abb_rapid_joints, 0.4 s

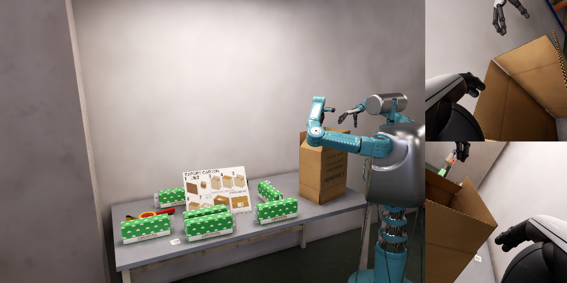R joints -11 90 48 101 124 -74 -19, 416 -392 1239, 12 28 -95, 77 58 27, 96, tips 15 -12 123, 24 106 124, 6 106 125. L joints 103 24 -55 95 94 -83 7, 454 8 1270, 6 -11 -99, -37 92 -12, 96, tips 15 36 107, 21 -129 107, 4 -130 108. Torso joints 334. Base. Camera -322 1837 1607, 68 -70 -21, -73 -69 -5
T_ROB_R: MoveAbsJ [-10.7,90.2,48.0,100.5,123.7,-74.1,-19.1], vmax, fine, tool0;
T_ROB_R: g_MoveTo 96.0;
T_ROB_R: Set_thumb [15.2,-12.3,122.9];
T_ROB_R: Set_index [23.6,105.8,124.3];
T_ROB_R: Set_middle [6.4,106.1,125.5];
T_ROB_L: MoveAbsJ [102.5,23.7,-55.4,95.3,94.0,-82.7,7.1], vmax, fine, tool0;
T_ROB_L: g_MoveTo 96.0;
T_ROB_L: Set_thumb [15.1,36.4,106.7];
T_ROB_L: Set_index [20.9,-129.5,106.9];
T_ROB_L: Set_middle [4.0,-130.0,108.4];
Set_torso [334.2];
Set_base [0.0,0.0,0.0];

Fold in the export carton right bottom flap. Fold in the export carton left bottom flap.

T_ROB_R: MoveAbsJ [-15.6,95.0,43.9,97.8,133.0,-69.0,-35.4], vmax, fine, tool0;
T_ROB_R: g_MoveTo 95.7;
T_ROB_R: Set_thumb [15.2,-12.6,123.5];
T_ROB_R: Set_index [23.7,105.9,124.4];
T_ROB_R: Set_middle [6.4,106.3,125.5];
T_ROB_L: MoveAbsJ [101.1,19.7,-54.7,85.2,98.5,-86.1,-16.3], vmax, fine, tool0;
T_ROB_L: Set_thumb [15.1,36.7,106.5];
T_ROB_L: Set_index [20.9,-129.2,107.2];
T_ROB_L: Set_middle [4.0,-130.2,108.3];
